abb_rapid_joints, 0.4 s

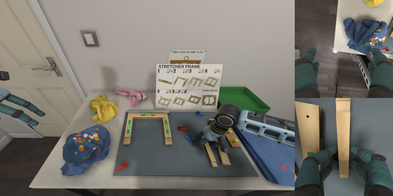R joints 61 89 -80 127 78 -76 -41, 346 -342 824, 0 0 -100, 15 99 0, 26, tips 18 -21 131, 19 22 131, -19 22 131, -19 -22 131. L joints 118 77 -91 107 -76 113 -58, 399 372 1082, 0 0 -100, 0 -100 0, 112, tips 19 66 131, 19 -66 131, -19 -66 131, -19 66 131. Torso joints 650. Base. Camera 136 -12 1358, 74 -11 -66, -14 -99 0
T_ROB_R: MoveAbsJ [61.1,88.7,-79.8,127.5,77.6,-75.7,-41.1], vmax, fine, tool0;
T_ROB_R: g_MoveTo 26.4;
T_ROB_R: Set_thumb [18.4,-21.1,130.9];
T_ROB_R: Set_index [18.6,21.6,130.9];
T_ROB_R: Set_middle [-18.6,22.0,130.8];
T_ROB_R: Set_ring [-18.6,-21.9,130.9];
T_ROB_L: MoveAbsJ [117.6,77.2,-90.9,106.7,-75.9,113.0,-57.6], vmax, fine, tool0;
T_ROB_L: g_MoveTo 111.7;
T_ROB_L: Set_thumb [18.6,66.1,131.0];
T_ROB_L: Set_index [18.6,-66.1,131.0];
T_ROB_L: Set_middle [-18.6,-66.1,131.0];
T_ROB_L: Set_ring [-18.6,66.1,131.0];
Set_torso [649.8];
Set_base [0.0,0.0,0.0];

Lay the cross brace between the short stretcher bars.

T_ROB_R: g_MoveTo 13.5;
T_ROB_R: Set_thumb [18.4,-13.6,131.0];
T_ROB_R: Set_index [18.6,15.4,130.9];
T_ROB_R: Set_middle [-18.6,16.0,130.8];
T_ROB_R: Set_ring [-18.6,-14.4,130.9];
